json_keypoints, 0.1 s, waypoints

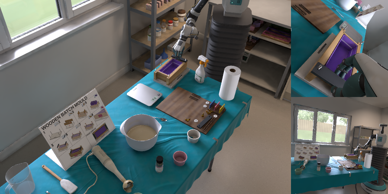R 390 -375 102, 0 -1 -100, 93 -37 0, 25, tips 16 26 125, 24 67 126, 6 67 126, -10 43 56, -22 42 51. Base. Camera 2351 -214 1434, -72 -16 -67, -22 98 0
{"arm": {"points": [389.4, -374.1, 222.1, 368.5, -366.4, 102.0, 410.6, -383.2, 102.2], "thumb": [15.6, 26.5, 124.5], "index": [24.3, 67.0, 125.5], "middle": [6.5, 66.6, 125.6], "ring": [-9.9, 42.7, 55.6], "little": [-21.9, 42.3, 50.9]}, "base": [0.0, 0.0, 0.000]}

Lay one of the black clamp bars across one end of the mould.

{"arm": {"points": [389.0, -374.1, 224.4, 364.6, -365.0, 104.3, 413.6, -384.6, 104.5], "thumb": [15.5, 22.1, 124.5], "index": [24.2, 72.0, 125.5], "middle": [6.5, 71.6, 125.5], "ring": [-9.9, 42.3, 56.4], "little": [-21.4, 41.8, 51.2]}, "base": [0.1, 0.0, 0.000]}
